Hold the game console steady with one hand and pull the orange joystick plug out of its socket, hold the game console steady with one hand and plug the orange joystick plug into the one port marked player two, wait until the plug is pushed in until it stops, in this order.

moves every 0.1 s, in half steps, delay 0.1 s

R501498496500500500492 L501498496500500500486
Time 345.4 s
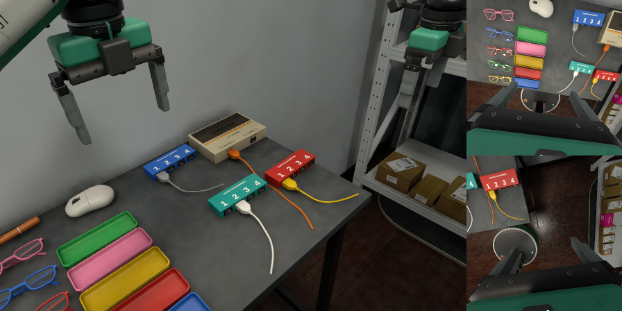C537 R588578393499600499576501565110e674515359 L460557350500600500576500565110e421538273

R490502500502500500500 L503504507502500498500e503496505
R475506503506500503489 L506514522507500495480e500490498
R453516509507500507500 L510528541512500492500e504482503
R431524517510500510492 L515540560518498489486e506494509
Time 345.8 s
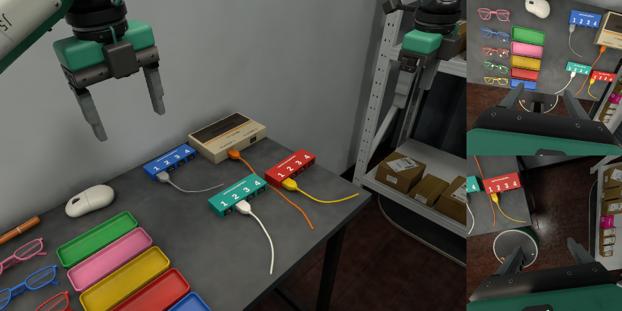C537 R584580394498600502576501565094e673516361 L461560353503600504576496565083e421537273

R418530523514500511500 L518548575523498488500e510524520
R410530523516500513492 L519554581525498487487e513546527
R406530523516500513500 L520556583525500485500e515552527
R406530523516500513492 L524556586525500485486
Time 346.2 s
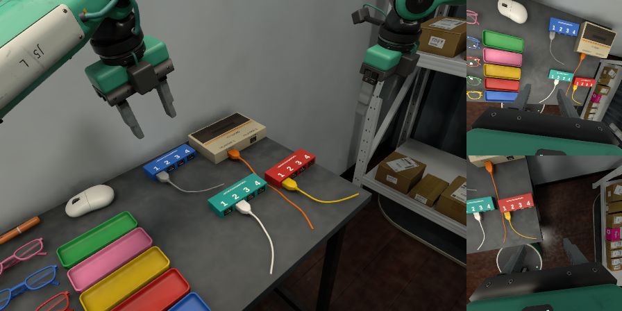C537 R567586400490599511577500564078e661509370 L465571370512598519574479564055e423540276

R406532522515500515500 L522554586525498485500
R406530523517500516492 L524552584525498485487
R406530522517500516500 L522552584525498485500
R404530522515498515492 L522552584527498485486
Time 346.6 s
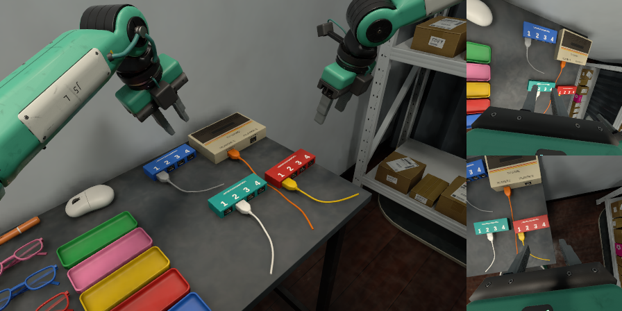C537 R547594405482596522577500564062e642500378 L470582389522591535570460559028e427551282

R406530523515498515500 L522552584527498485500
R406528522516500513492 L522552584525498487486
R406528522518500514500 L522552586525498485500
R406530524517500516500 L522552586527498485500
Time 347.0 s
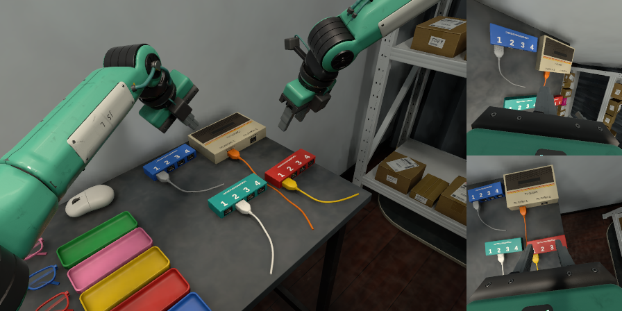C537 R527601411473591533577500564046e621498385 L475594407531580551564443551000e434562289

R406530522515500515500e415538530 L520552583527498485500
R406528523515500515500e430562535 L520548583525498487500
R418536523516500513500e439570533 L522552576525498487500
R436548524516500513500 L524558564525498487500
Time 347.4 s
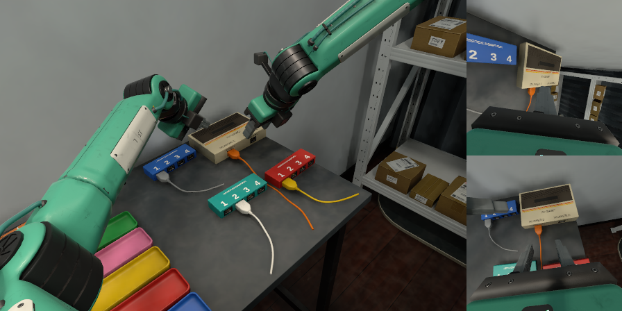C537 R507608417465583542577500564046e603506391 L479605426539566564556428540000e447573297

R455548520514500511500 L519554547521498488500
R475540513511500508500e464536509 L515542527514498491500
R490524508507500505500e471514503 L510524512509498496500
Re484502499 L504510501
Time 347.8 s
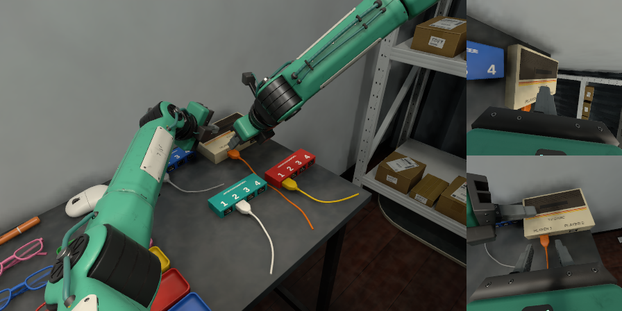C537 R499619421460577549577500564046e594517395 L483616436543554572550419531000e460581302

R500498498
hold
R498498498
hold
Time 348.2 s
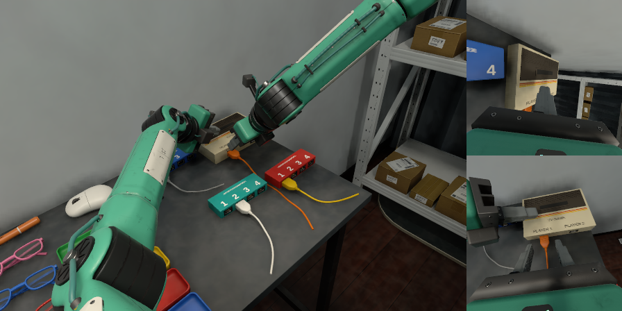C537 R499619421459577550577500563046e593517395 L483617436543553573550419530000e462582302

hold
R499496496 L501492494
L502492492
hold
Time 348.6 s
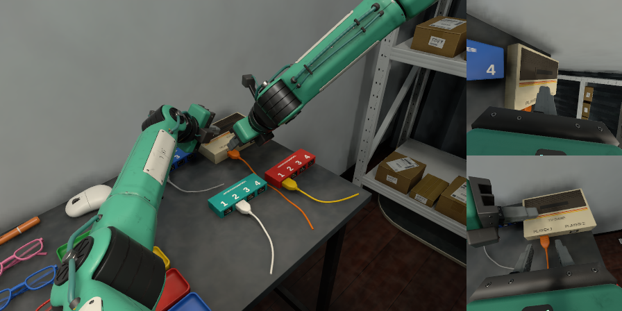C537 R498619421459577550577500564046e592517395 L483616436543553573550419530000e461582302

hold
hold
L501502496
L501516496
L498528498502500498500
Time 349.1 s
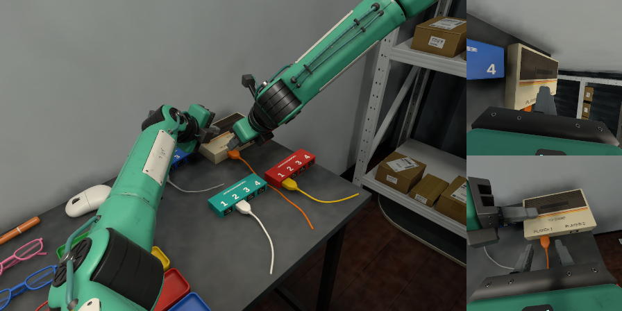C537 R498619421459577550577500564046e592517395 L483617436543553573550419530000e461582302

L498534498
L499532496
L501520496
L501522496
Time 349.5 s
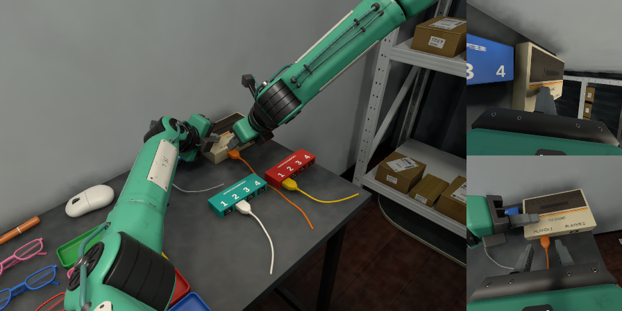C537 R498619421459577550577500564046e592516395 L483623436543552574549418529000e464585302

L501528496
L501532496
hold
hold
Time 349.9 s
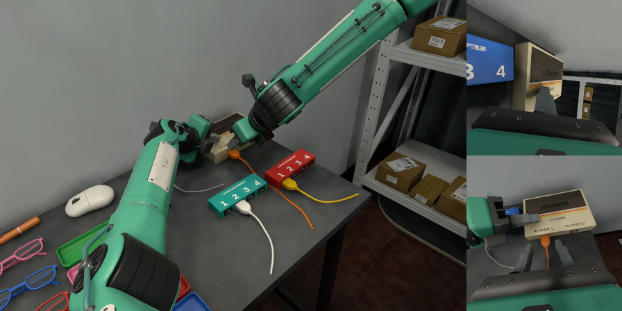C537 R499618421459576550577500564046e592517395 L483623436544550575548417528000e465585303

R498510502e488502500 L501534496
R497518506e478498498 L501538496
R497516506e480496496 L501542496
Re490498498 L501544496
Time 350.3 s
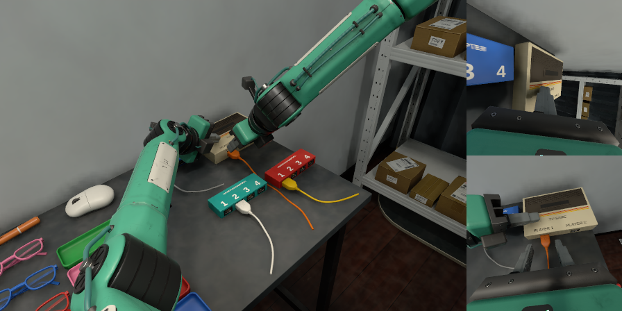C537 R498620421459577550577500564046e590517395 L483623436544550575548417527000e466585303

R500502502 L501548496
L501550496
L501552496
hold
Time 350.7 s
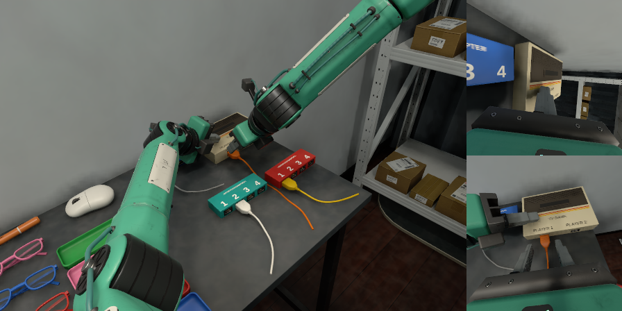C537 R498621421459576550577500563046e589517395 L483623436544549575548416526000e466586303

hold
hold
R501502504
R501504506
R501504506
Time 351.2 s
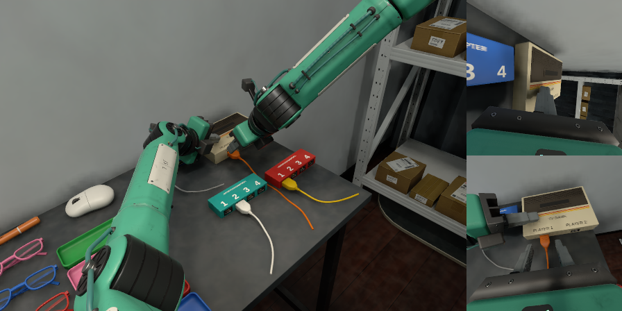C537 R498621421459576550577500563046e589517395 L483623436545548575547416526000e466586303

hold
hold
R499500504
Re500498498 Le515506507
Re501500496 Le509512506
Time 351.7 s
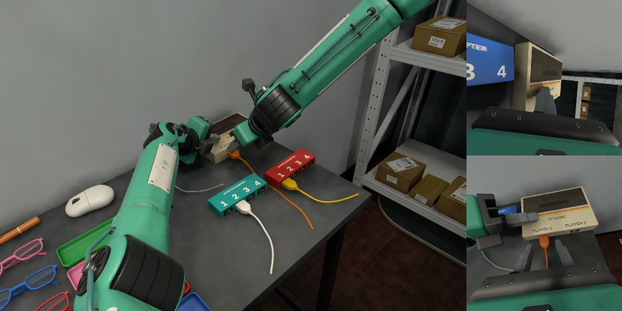C537 R498621422459576550577500563046e589517395 L483623436545548575547416526000e466586303

Re503504494 L501550496e507518505
Re505504493 Le505520505
Re508506491 Le503524505
R500500502e508508491 Le501526504
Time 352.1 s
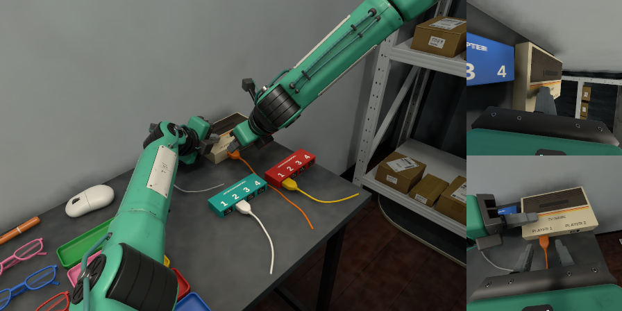C537 R498621422459576550577500564046e590518394 L483623436544548576547416526000e464589302

Re508508489 Le499528504
Re509510487 Le499528506
Re509512487 Le501530506
Re511512488 Le503530507
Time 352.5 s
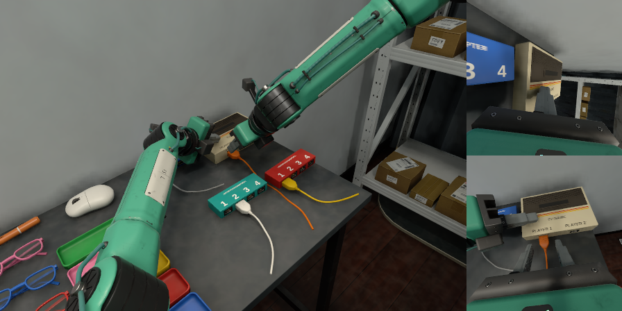C537 R498621422459576550577500564046e591520391 L483623436544548576547416526000e460594301

Re511514488 L501552496e503528507
Re509514487 Le503526507
R500502502e508512489 Le505524507
Re506512491 Le507522507
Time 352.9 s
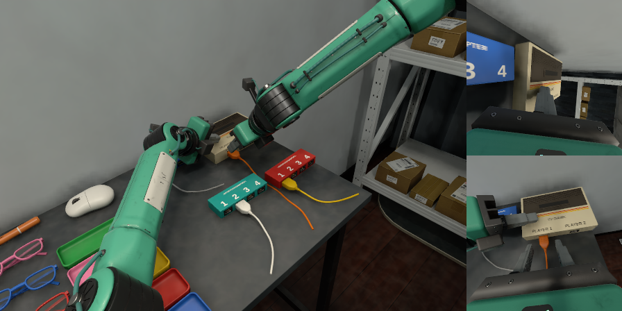C537 R499621422459576550577500564046e594523389 L483623436544548576547416526000e457600301

Re505510493 Le509518508
Re503510494 L501554496e509516508
R500504502 Le511512508
R500504502
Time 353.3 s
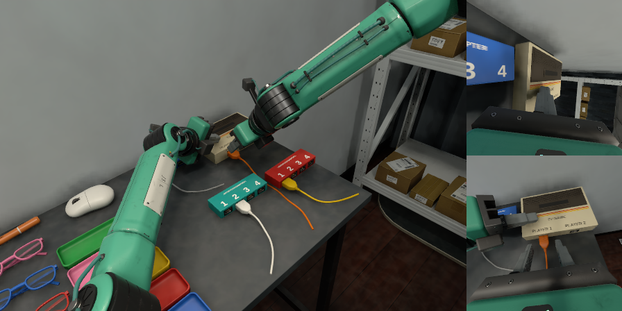C537 R498621422459576550577500564046e595525387 L483623436544548576547416526000e456603301

hold
hold
R497510504
R495518505e502526513
R491528506e506544522 L501556496
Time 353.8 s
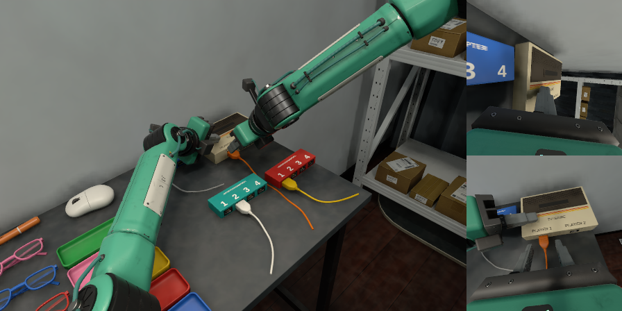C537 R498622422459576550577500564046e595525387 L483623436544548576547416526000e456603301

R490536508e505554525
R489538512e501554525
R489536512
R491528513500498502500
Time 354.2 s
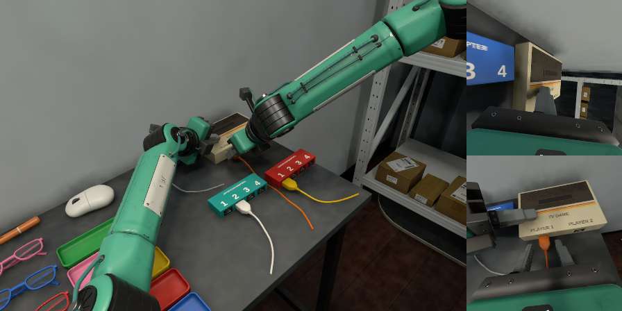C537 R496629423459577550577500564046e596536392 L483623436544547576547415525000e456603301

R492522509
hold
hold
hold
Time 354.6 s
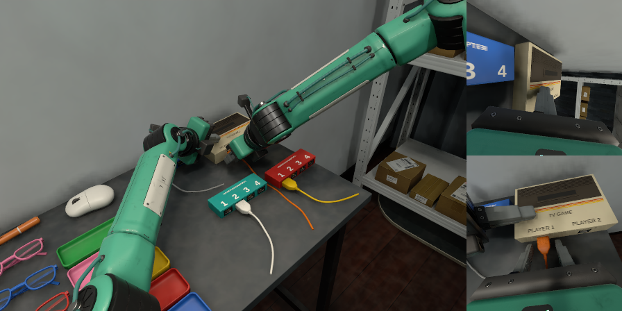C537 R495633425458576549577500564046e595539393 L483623436544547576547415525000e456603301

R500502502498500500460
R500504502498500500460
R500502502500500500461
hold
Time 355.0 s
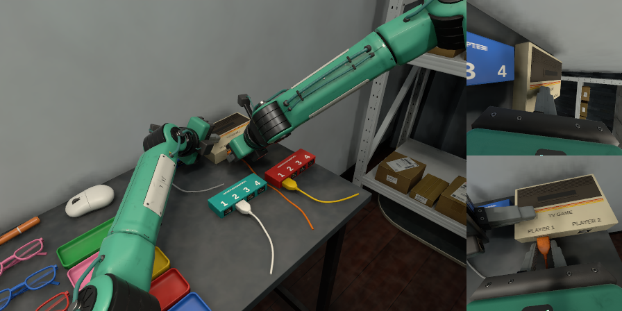C537 R495633425458577549577501564025e595539393 L483623436544547576547415525000e456603301

hold
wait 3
R498504500
hold
hold
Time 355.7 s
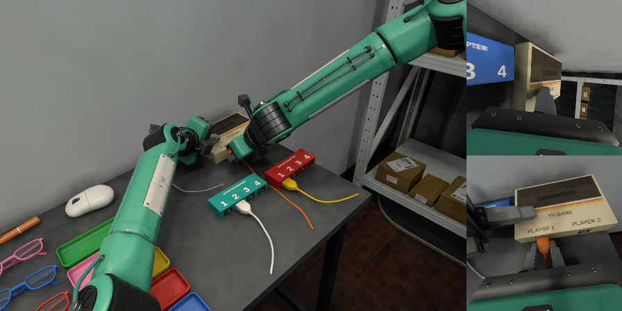C537 R495633425458576550577500564024e595539393 L483623436544547576547415525000e456603301

R503504494
R506502489
R511502484
R516502479
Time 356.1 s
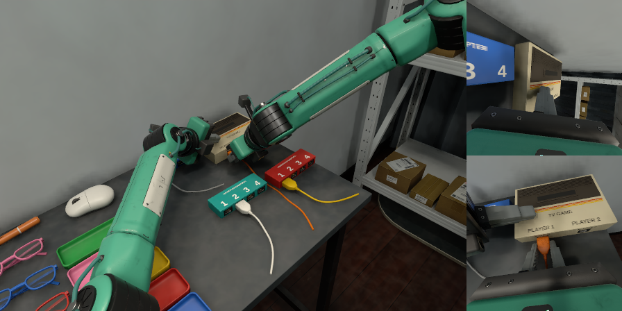C537 R495633425458576550577500564024e595539394 L483623436544547576547415525000e456603301

R517502477
R513502486
R516504503
R521502520
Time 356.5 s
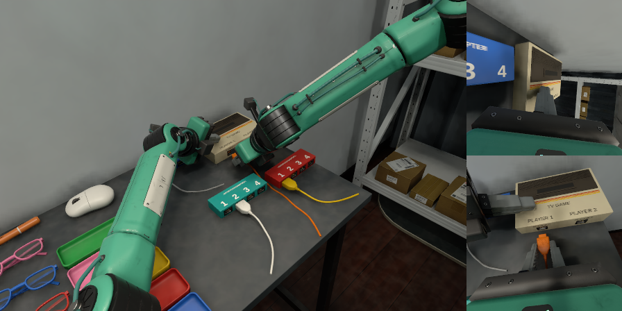C537 R499633421458576549577501564024e598539393 L483623436544547576547415525000e456603301

R532502537
R540504546
R545502550
R544502547
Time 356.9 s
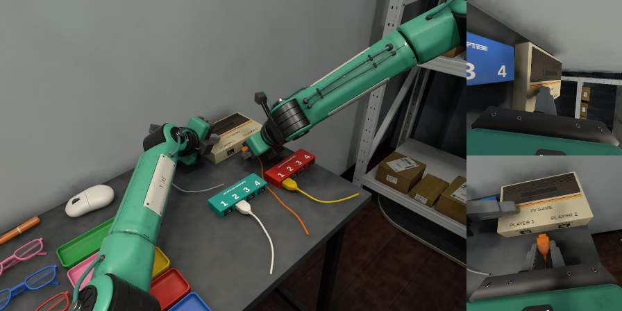C537 R506633428458576549577501564024e604539393 L483623436544547576547415525000e456603301

R535502539500500498500
R525502529
R509500518
R498502512
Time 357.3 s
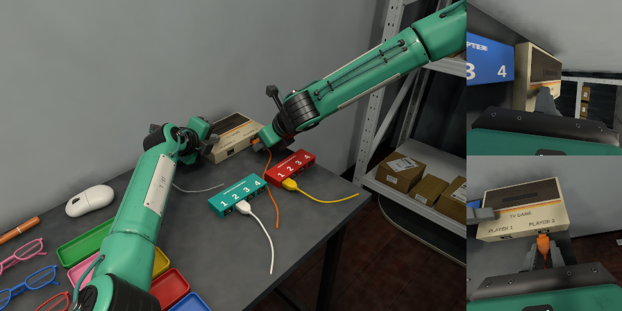C537 R513633436459577549577500564024e611539393 L483623436544547576547415525000e456603301

R495504507
R495502505
R495502505
hold
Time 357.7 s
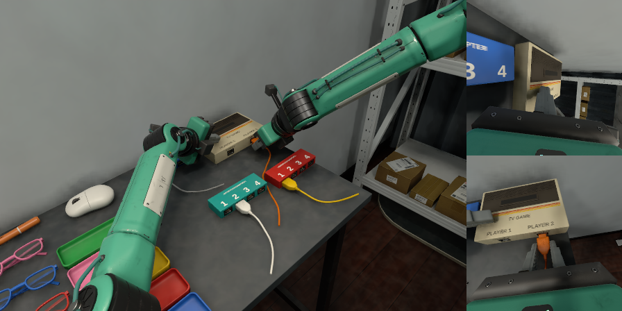C537 R512633437459577549577500564024e610539393 L483623436544547576547415525000e456603301

R497502504
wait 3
R499500504
hold
R499498506
hold
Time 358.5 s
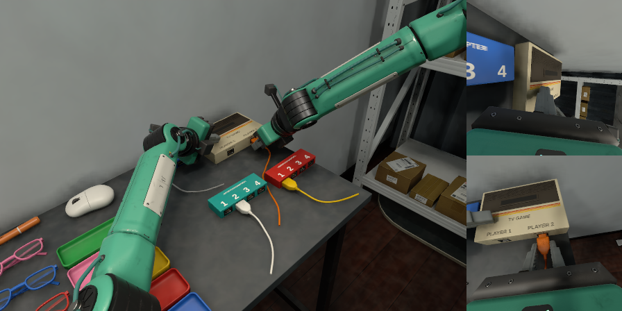C537 R512633437459577549577500564024e610539393 L483623436544547576547415525000e456603301

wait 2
R497498506
R494498509
R492498511
R491498513
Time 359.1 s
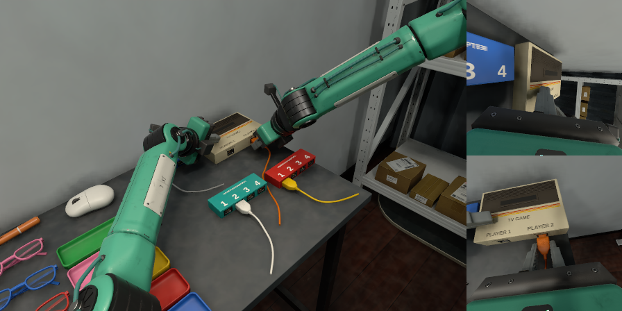C537 R512633437459577548577500564024e609539393 L483623436544547576547415525000e456603301

R491498513
R491498513
R489498514
hold
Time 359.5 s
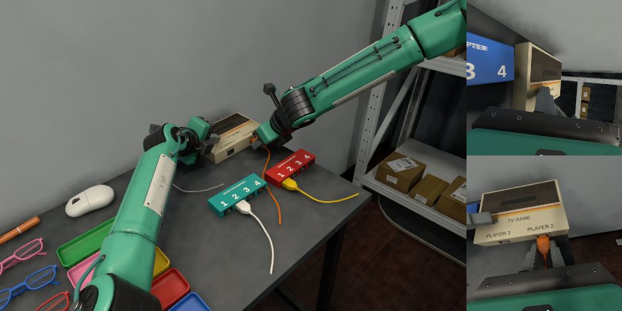C537 R512633438459578548577500564024e608539393 L483623436544547576547416525000e456603302

hold
R492498511
R491498513
hold
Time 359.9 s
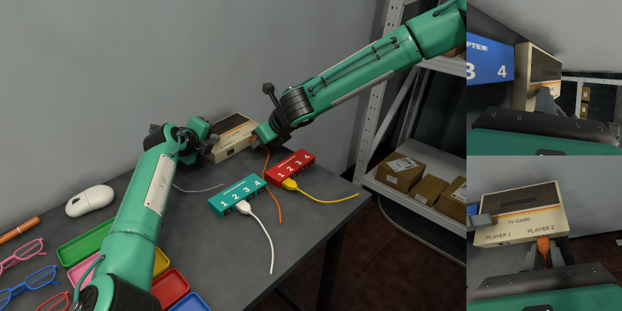C537 R511633439459577548577500564024e608539393 L483623436544547576547415525000e456603302

R491500513
hold
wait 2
R494500509504500503522
R497498504 L501554496
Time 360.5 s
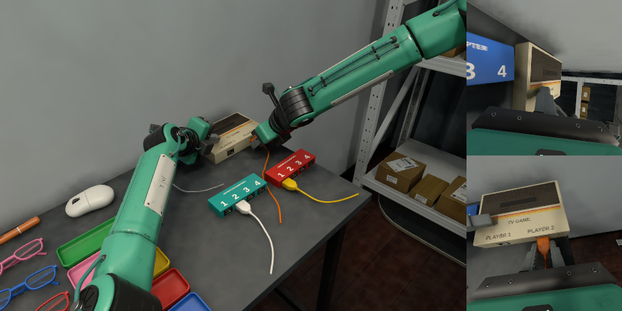C537 R511633439459577548577500564024e607539393 L483623436544547576547415525000e456603302

R503492496 L501540496
R508476491500500500500 L499518496
R511458488 L499482496
R514442482500500500508 L497442493493500507520
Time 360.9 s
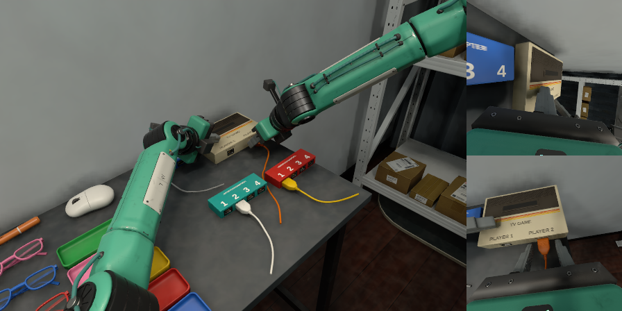C537 R512630438459577549577500564046e610537392 L483623436544550575548417528000e455602302

R517430475 L493404482
R518428471500500500508 L488396467500500502535
R517434473 L478410457
R517442477500500500508 L473426452500500500520
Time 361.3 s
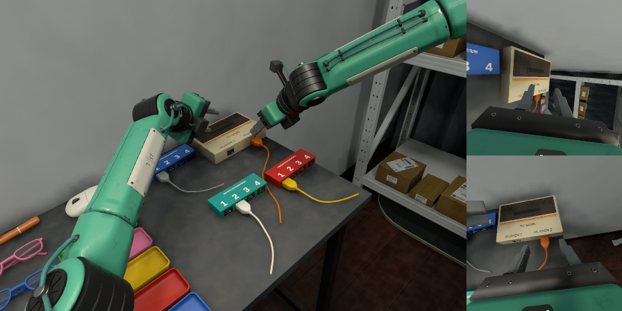C537 R515615434458577549577501564062e617530388 L481604432542552574549418530040e449593300

R514456482 L475446459
R509470485 L485462471
R503484493 L495482485
R501494496 L498494491
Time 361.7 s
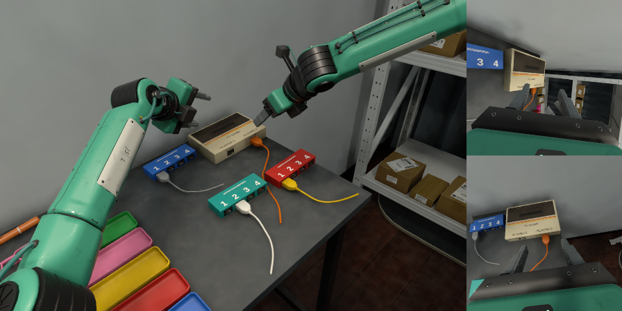C537 R518607430458577549577501564070e623525384 L476594424542552574549418530060e441588295

L499500496
hold
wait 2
R501498496
R501496494 L500500498
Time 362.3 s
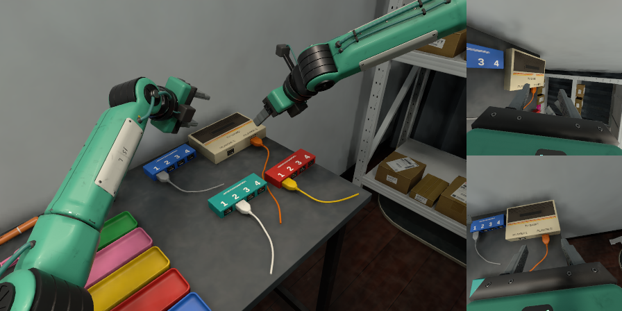C537 R518607430458577549577501564070e623525384 L476594424543552574549418530060e440588294

R501496494
hold
hold
hold
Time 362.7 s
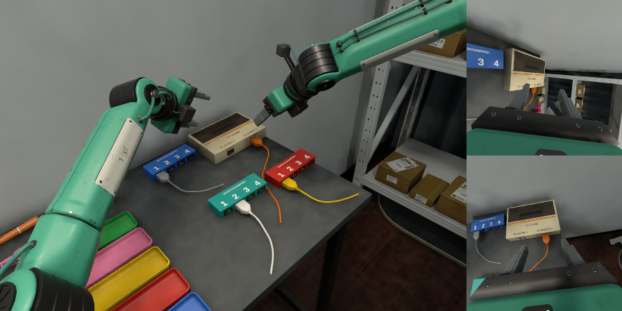C537 R518606430458577549577501564070e624525384 L476594424543552574549418530060e440588294

hold
hold
hold
hold
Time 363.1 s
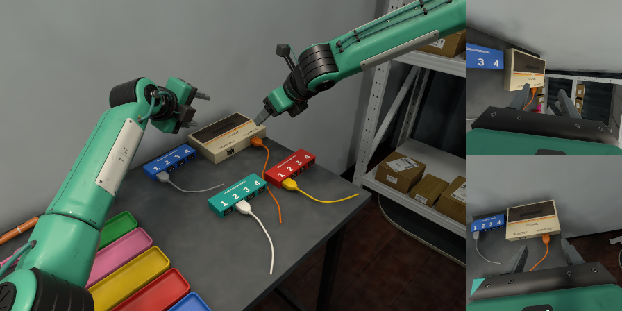C537 R518606430458577549577501564070e624525384 L476594424543552574549418530060e440588294

hold
hold
hold
hold
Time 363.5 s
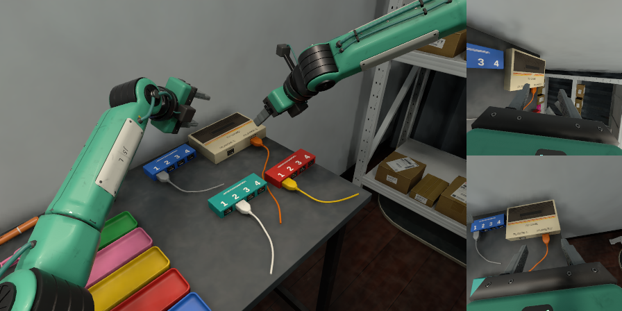C537 R518606430458577549577501564070e623525384 L476594424543552574549418530060e440588294

hold
hold
hold
hold
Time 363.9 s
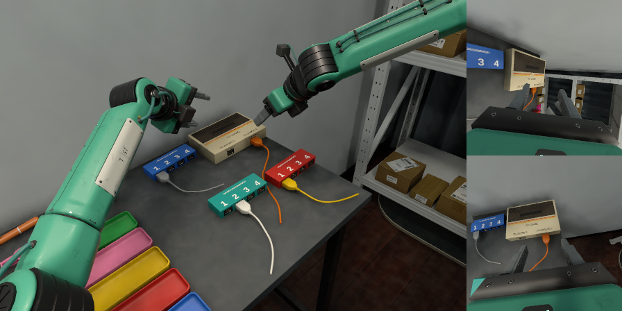C537 R518606430458577549577501564070e623525384 L476594424543552574549418530060e440588294

done
